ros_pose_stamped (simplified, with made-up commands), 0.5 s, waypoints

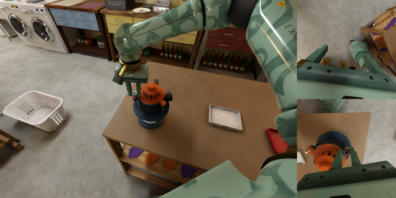R 478 -121 204, -1 0 -100, 49 87 0, 23. L 403 402 358, 0 0 -100, 0 -100 0, 110. Base. Head -23 48. Camera 121 -31 573, 62 -26 -74, -39 -92 0
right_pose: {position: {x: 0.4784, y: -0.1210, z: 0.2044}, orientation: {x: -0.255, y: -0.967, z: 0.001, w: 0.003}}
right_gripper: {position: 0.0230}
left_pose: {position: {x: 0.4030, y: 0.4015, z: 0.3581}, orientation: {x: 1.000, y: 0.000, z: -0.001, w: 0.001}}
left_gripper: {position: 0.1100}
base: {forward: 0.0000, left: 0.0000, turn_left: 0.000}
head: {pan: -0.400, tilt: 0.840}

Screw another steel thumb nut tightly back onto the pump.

right_pose: {position: {x: 0.4804, y: -0.1201, z: 0.2026}, orientation: {x: -0.207, y: -0.978, z: 0.000, w: 0.003}}
right_gripper: {position: 0.0340}
left_pose: {position: {x: 0.4039, y: 0.4016, z: 0.3577}, orientation: {x: 1.000, y: 0.000, z: -0.002, w: 0.001}}
base: {forward: 0.0000, left: -0.0001, turn_left: 0.000}
